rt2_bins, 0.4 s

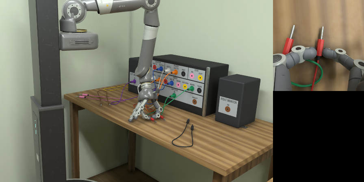R 423 -202 7, -6 -49 -87, -99 -7 10, 11, tips 0 -16 157, 30 125 157, 0 18 160, -30 121 160. Camera -419 -1528 599, 47 84 -27, 88 -48 3

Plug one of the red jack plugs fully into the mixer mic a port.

0 128 128 128 128 128 128 255 128 140 119 128 122 133 128 104 113 128 120 134
